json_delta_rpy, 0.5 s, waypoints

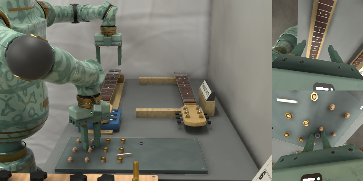R 340 -216 12, 0 0 -100, -80 -60 0, 26. L 343 313 141, 0 0 -100, 100 0 0, 75. Base. Camera 502 -1183 469, -3 96 -29, 100 3 -1

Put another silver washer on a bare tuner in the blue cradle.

{"right": {"position": {"x": 0.3, "y": 0.0, "z": -1.4}, "rotation": {"roll": 0.1, "pitch": 0.0, "yaw": 0.0}, "grip": 0.00}, "left": {"position": {"x": 0.3, "y": 0.2, "z": -0.3}}}
